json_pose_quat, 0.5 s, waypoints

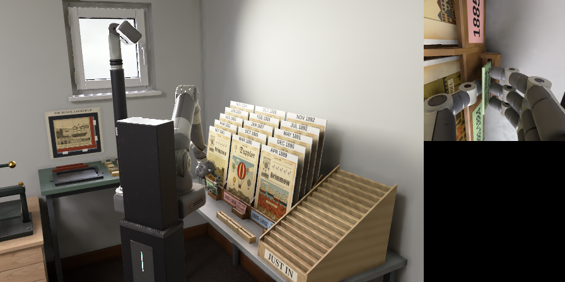R 628 188 57, 22 -15 -96, -82 50 -27, 7, tips 0 -30 175, 30 1 172, 0 1 173, -30 1 173. Base. Camera -1078 -909 820, 82 52 -23, 53 -85 -3
{"arm": {"position": [0.628, 0.188, 0.057], "rotation": [0.059, -0.483, 0.865, -0.122], "gripper": 0.007, "thumb": [0.000, -0.030, 0.175], "index": [0.030, 0.001, 0.172], "middle": [0.000, 0.001, 0.173], "ring": [-0.030, 0.001, 0.173]}, "base": [0.000, 0.000, 0.000]}

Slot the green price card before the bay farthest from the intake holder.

{"arm": {"position": [0.628, 0.187, 0.057], "rotation": [0.063, -0.482, 0.865, -0.127], "gripper": 0.005, "thumb": [0.000, -0.028, 0.175], "ring": [-0.030, 0.002, 0.173]}, "base": [0.001, 0.000, 0.000]}
